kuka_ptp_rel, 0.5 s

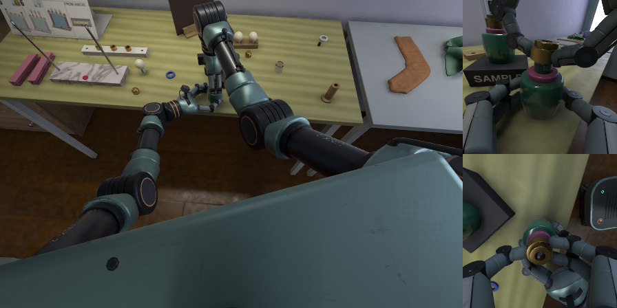R joints 49 -16 56 -10 -104 -164, 635 -92 78, 1 2 -100, -99 12 -1, 25, tips 0 -23 129, 12 19 131, -12 19 131. L joints 32 -11 42 77 -60 -12, 636 -84 31, 34 -92 -19, -94 -34 0, 50, tips 0 36 145, 12 -31 147, -12 -31 146. Torso joints 672. Base. Camera 113 -15 630, 40 -11 -91, -26 -97 0

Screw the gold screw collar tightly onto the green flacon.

R: PTP_REL {A1 0.94, A2 -0.41, A3 2.12, A4 -0.23, A5 -3.03, A6 -0.08}
R: GRIP(10.0)
L: PTP_REL {A1 -0.08, A2 0.00, A3 0.15, A4 -0.03, A5 -0.02, A6 0.05}
L: GRIP(35.6)
